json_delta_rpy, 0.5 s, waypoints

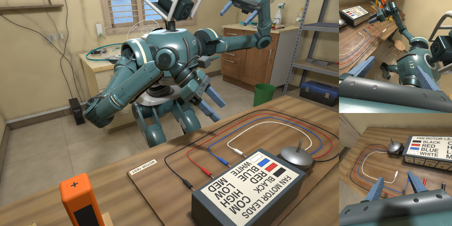R 519 -195 175, 58 43 -70, 50 -86 -11, 65. L 243 183 384, -1 -83 -56, -93 -20 31, 110. Base. Camera 867 -602 460, -72 49 -49, 58 81 -4

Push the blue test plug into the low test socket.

{"right": {"position": {"x": 40.7, "y": -10.0, "z": -52.0}, "rotation": {"roll": -10.1, "pitch": 7.8, "yaw": -25.6}, "grip": 0.43}, "base": {"forward": -0.1, "left": 0.0, "turn_left": 0.0}}
